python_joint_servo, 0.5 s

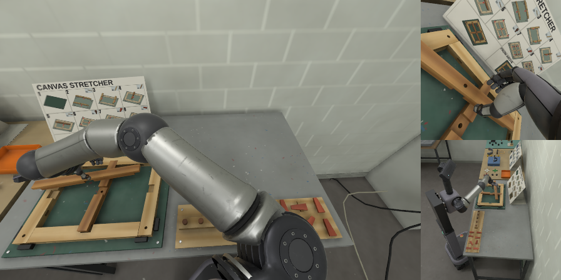R joints 110 -6 48 61 -87 -70 103, 615 36 90, 0 0 -100, 78 -62 0, 45, tips 13 10 104, 18 68 105, 4 68 105, -10 68 102. Torso joints 774. Base. Head -43 48. Camera 109 -55 587, 49 -46 -74, -68 -73 0
arm.servo_j([1.922, -0.101, 0.844, 1.059, -1.522, -1.226, 1.796])
arm.gripper.move(0.045)
arm.move_thumb(0.013, 0.010, 0.104)
arm.move_index(0.018, 0.068, 0.105)
arm.move_middle(0.004, 0.068, 0.105)
arm.move_ring(-0.010, 0.068, 0.102)
torso.move(0.774)
base.move(0.000, 0.000, 0.000)
head.move(-0.754, 0.839)

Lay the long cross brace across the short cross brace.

arm.servo_j([1.823, -0.089, 0.845, 1.018, -1.592, -1.138, 1.719])
arm.gripper.move(0.044)
arm.move_thumb(0.013, 0.010, 0.105)
arm.move_middle(0.004, 0.069, 0.105)
